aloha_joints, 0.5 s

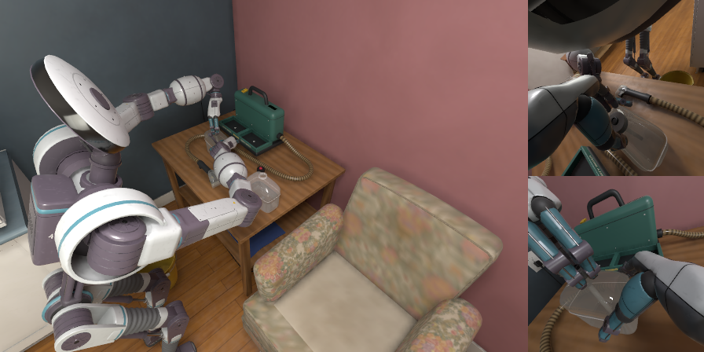R joints 88 -5 -86 70 16 -36 117, 743 472 812, -1 79 -61, 100 1 -1, 119, tips 21 -13 152, 30 130 153, 6 130 154. L joints 101 53 -70 54 110 -109 -118, 740 529 904, -1 0 -100, 53 85 -1, 66, tips 22 -15 153, 30 -101 155, 5 -101 154. Torso joints 420. Base. Camera 119 -726 1797, 45 57 -68, 79 -62 0
[1.771, 0.927, -1.216, 0.940, 1.927, -1.894, -2.052, 0.55, 0.022, -0.015, 0.153, 0.030, -0.101, 0.155, 0.005, -0.101, 0.154, 1.544, -0.089, -1.505, 1.216, 0.282, -0.635, 2.049, 1.00, 0.021, -0.013, 0.152, 0.030, 0.130, 0.153, 0.006, 0.130, 0.154, 0.420, 0.000, 0.000, 0.000]

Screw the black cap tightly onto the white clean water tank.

[1.788, 0.922, -1.191, 0.965, 1.935, -1.902, -1.980, 0.55, 0.022, -0.015, 0.153, 0.030, -0.101, 0.155, 0.006, -0.101, 0.154, 1.591, 0.067, -1.460, 1.447, 0.368, -0.729, 2.001, 1.00, 0.022, -0.014, 0.152, 0.030, 0.130, 0.153, 0.006, 0.130, 0.155, 0.420, 0.000, 0.000, 0.000]
